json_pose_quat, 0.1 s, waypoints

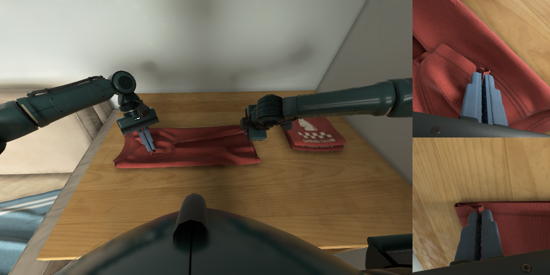R 520 -190 27, 53 -2 -85, -85 2 -53, 4. L 455 162 37, -37 -21 -90, -49 87 0, 3. Base. Head -4 47. Camera 109 -5 439, 68 -5 -73, -7 -100 0
{"right": {"position": [0.520, -0.190, 0.027], "rotation": [0.188, -0.670, 0.690, -0.198], "gripper": 0.004}, "left": {"position": [0.455, 0.162, 0.037], "rotation": [0.212, 0.244, -0.945, 0.057], "gripper": 0.003}, "base": [0.000, 0.000, 0.000], "head": [-0.068, 0.818]}

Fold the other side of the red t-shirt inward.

{"right": {"position": [0.519, -0.190, 0.027], "rotation": [0.183, -0.671, 0.692, -0.193], "gripper": 0.014}, "left": {"position": [0.460, 0.161, 0.037], "rotation": [0.212, 0.246, -0.944, 0.057], "gripper": 0.013}, "head": [-0.064, 0.817]}
